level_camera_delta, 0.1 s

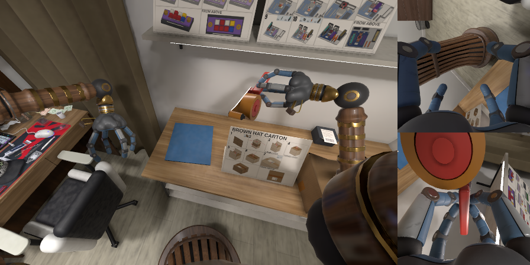R 268 392 558, -77 29 57, 13 -80 59, 24, tips 0 -23 177, 21 5 176, 5 21 176, -18 -5 176. L -374 607 365, 12 74 -66, -79 47 39, 129, tips 0 74 179, 75 0 179, 0 -75 178, -75 0 178. Base. Camera 903, 0 78 62, 100 0 0

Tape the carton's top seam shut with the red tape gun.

R503499497499500501485t503525482i474477482m478473481r527521481 L502499499500500500501t500499500i500500500m500500500r500500500 B490477473
